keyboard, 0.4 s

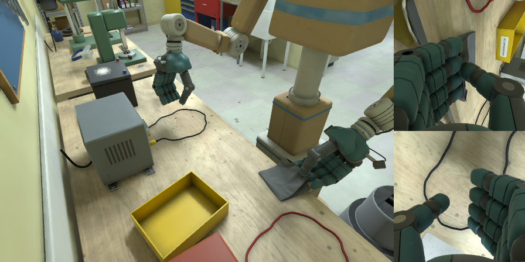R -109 472 809, -5 96 -26, -87 9 49, 30, tips 0 -29 180, 43 26 183, 14 26 183, -14 26 183, -43 26 183. L 315 567 481, -76 59 -26, -56 -81 -19, 0, tips 0 15 181, 43 -6 184, 14 -6 184, -14 -6 184, -43 -6 184. Camera 1514, -3 63 78, 100 6 0

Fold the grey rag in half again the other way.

L> a5 r11 s4 i1 l3
